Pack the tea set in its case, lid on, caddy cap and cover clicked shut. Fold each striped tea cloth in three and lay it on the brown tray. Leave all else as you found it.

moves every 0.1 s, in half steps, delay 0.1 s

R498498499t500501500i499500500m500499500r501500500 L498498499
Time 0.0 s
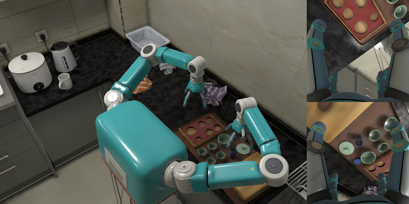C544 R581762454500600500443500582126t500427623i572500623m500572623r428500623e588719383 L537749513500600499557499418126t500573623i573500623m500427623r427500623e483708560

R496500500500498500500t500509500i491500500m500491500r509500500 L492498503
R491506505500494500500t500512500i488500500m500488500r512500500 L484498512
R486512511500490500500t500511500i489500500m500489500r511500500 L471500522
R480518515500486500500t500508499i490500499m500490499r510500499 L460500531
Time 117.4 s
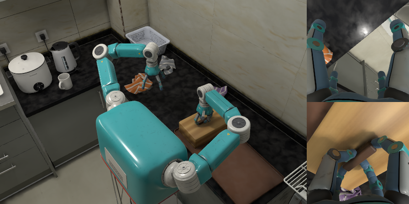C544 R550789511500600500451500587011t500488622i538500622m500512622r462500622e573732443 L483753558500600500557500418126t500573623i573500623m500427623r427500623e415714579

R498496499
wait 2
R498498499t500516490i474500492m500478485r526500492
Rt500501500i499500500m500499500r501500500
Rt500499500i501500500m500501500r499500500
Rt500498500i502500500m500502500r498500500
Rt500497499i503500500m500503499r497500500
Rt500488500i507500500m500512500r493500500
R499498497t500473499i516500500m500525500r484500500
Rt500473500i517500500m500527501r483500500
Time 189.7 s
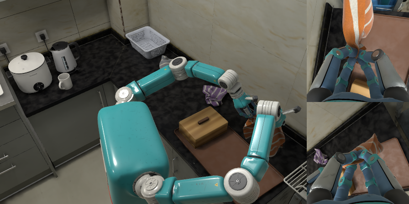C544 R611722443547577543446564445000t500494624i507500626m500507626r495500627e552705362 L594739468554579470484474405003t500505621i509500621m500489624r495500621e519715536

R464470502511498496500 L472502479481486483500
R463470504512496499500 L472500479481486483500
R463472504512496499500 L472500479483488484500
R463474504510498498500 L473500477483488484500
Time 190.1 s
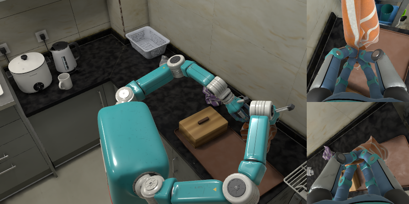C544 R604716444547572551448569450000t500494624i507500626m500507626r495500627e550704357 L588740464566566465489462408003t500505621i509500621m500489624r495500621e516716543

R468476503510498498500 L477500479482488486500
R472480503510498498500 L479498484485490489500
R479484502 L485498489491492492500
R484488502504500500500 L488498493494496493500
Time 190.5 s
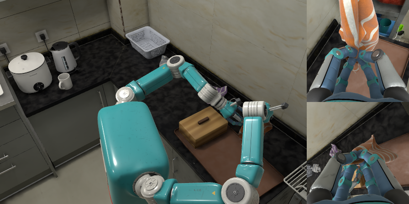C544 R597712445548568556450573454000t500494624i507500626m500507626r495500627e549703354 L584740460575555464492453412003t500505621i509500621m500489624r495500621e516719545

L493500497497498497500
R496496498 L496498498498498499500
R498496499
hold
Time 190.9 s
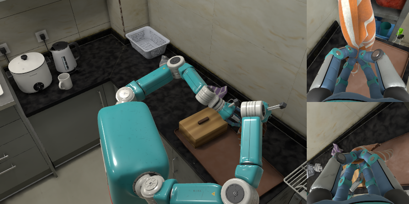C544 R596711445548567557450574455000t500494624i507500626m500507626r495500627e548703353 L583740459577553464493451413002t500505621i509500621m500489624r495500621e516720545

hold
hold
hold
Lt500475478i465500465m500541457r535500463
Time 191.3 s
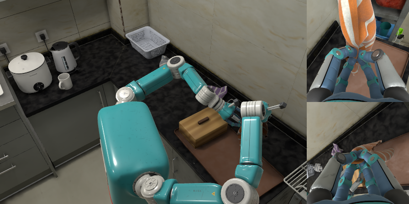C544 R596711445548567557450574455000t500494624i507500626m500507626r495500627e548703353 L583740459577553464493451413002t500505621i509500621m500489624r495500621e516720545

Lt500492492i482500486m500522481r516500485
Lt500512501i506500500m500496497r490500500
Lt500519503i515500502m500487499r482500502
Lt500520503i516500502m500484500r479500503
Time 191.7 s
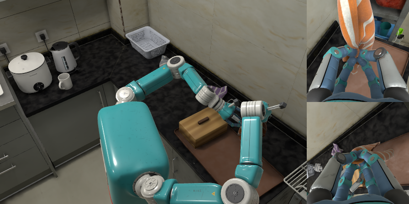C544 R596711445548567557450574455000t500494624i507500626m500507626r495500627e548703353 L583740459577553464493451413008t500510620i512500621m500489622r492500620e516720545

Lt500513502i512500502
Lt500503501i505500501m500495501r494500501
Lt500499500
Li499500500r502500500
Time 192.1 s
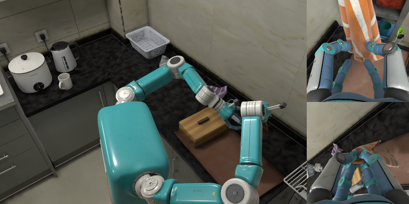C544 R596711445548567557450574455000t500494624i507500626m500507626r495500627e548703353 L583740459577553464493451413037t500525624i525500623m500475623r475500623e516720545

Lm500501500
Lr501500500
hold
hold
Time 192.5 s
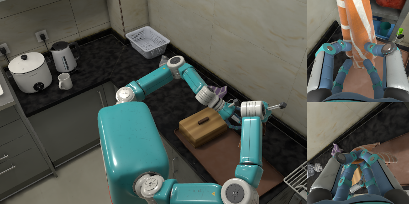C544 R596711445548567557450574455000t500494624i507500626m500507626r495500627e548703353 L583740459577553464493451413035t500524623i524500623m500476623r476500623e516720545

L489492504t500502500i502500500m500498500r498500500
L481486509t500505500i505500500m500495500r495500500
L470478513
L463478514e482480521
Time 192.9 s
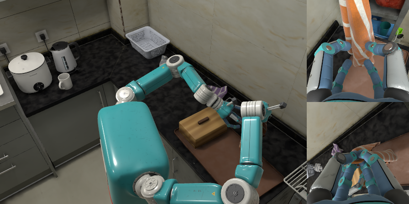C544 R596711445548567557450574455000t500494624i507500626m500507626r495500627e548703353 L580738460577553464493451413040t500527623i526500623m500473623r474500623e515719547

L458492512496496498500t500504500i505500500m500496500r495500500
L457510508493492497500
L462532503491488496500i503500500r497500500
L464544497487486494500
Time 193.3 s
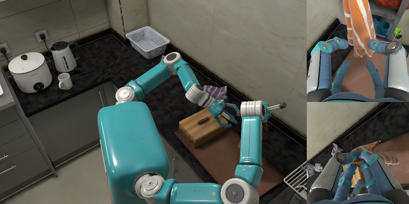C544 R596711445548567557450574455000t500494624i507500626m500507626r495500627e548703353 L572739463579550465495448415049t500531623i531500623m500469623r469500623e512718551

L463552495486486496500
L464554497486484496500
L467550496489486495500
L469542495489488495500
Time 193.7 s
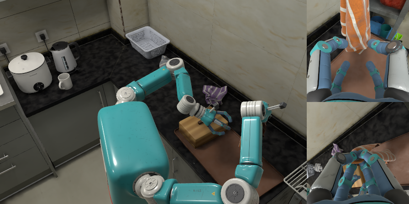C544 R596711445548567557450574455000t500494624i507500626m500507626r495500627e548703353 L565750463584544470503440420050t500532623i532500623m500469623r468500623e514727551

L477532498491490496500e508530491
L484522497495494498500e506518492
L492510499498496499500
hold
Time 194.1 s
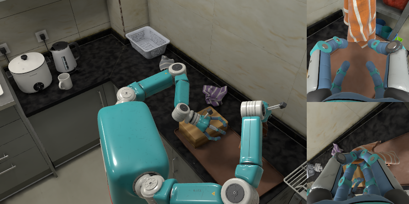C544 R596710445548567557450574455000t500494624i507500626m500507626r495500627e548703353 L560757462587541473507435424050t500532623i532500623m500469623r468500623e516734549

hold
hold
hold
hold
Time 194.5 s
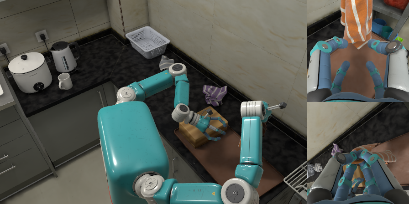C544 R596711445548567557450574455000t500494624i507500626m500507626r495500627e548703353 L560757462587541473507435424050t500532623i532500623m500469623r468500623e517734549

hold
hold
hold
hold
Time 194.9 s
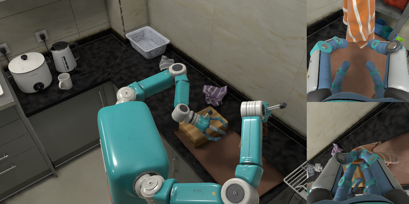C544 R596711445548567557450574455000t500494624i507500626m500507626r495500627e548703353 L560757462587541473507435424050t500532623i532500623m500469623r468500623e517734549

hold
hold
hold
hold
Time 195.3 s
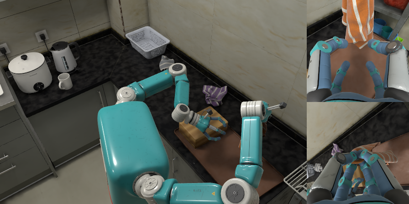C544 R596711445548567557450574455000t500494624i507500626m500507626r495500627e548703353 L560757462587541473507435424050t500532623i532500623m500469623r468500623e517734549

hold
hold
hold
hold
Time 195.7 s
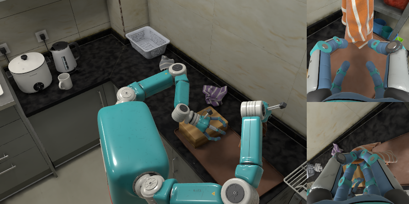C544 R596711445548567557450574455000t500494624i507500626m500507626r495500627e548703353 L560757462587541473507435424050t500532623i532500623m500469623r468500623e517734549

hold
hold
hold
hold
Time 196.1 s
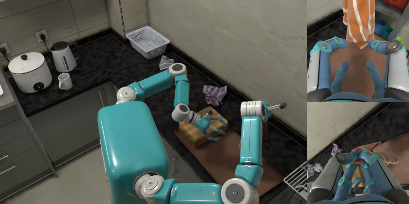C544 R596711445548567557450574455000t500494624i507500626m500507626r495500627e548703353 L560757462587541473507435424050t500532623i532500623m500469623r468500623e517734549

hold
hold
hold
hold
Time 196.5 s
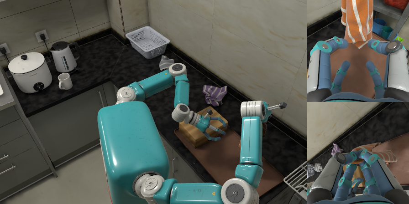C544 R596711445548567557450574455000t500494624i507500626m500507626r495500627e548703353 L560757462587541473507435424050t500532623i532500623m500469623r468500623e517734549

hold
hold
hold
hold
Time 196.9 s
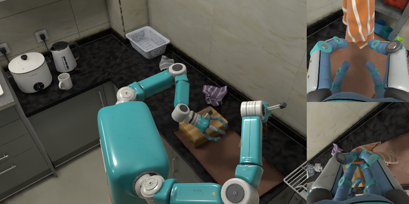C544 R596711445548567557450574455000t500494624i507500626m500507626r495500627e548703353 L560757462587541473507435424050t500532623i532500623m500469623r468500623e517734549

hold
hold
hold
hold
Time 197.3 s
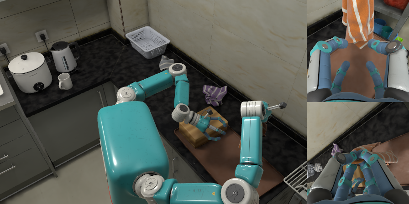C544 R596711445548567557450574455000t500494624i507500626m500507626r495500627e548703353 L560757462587541473507435424050t500532623i532500623m500469623r468500623e517734549

hold
hold
hold
hold
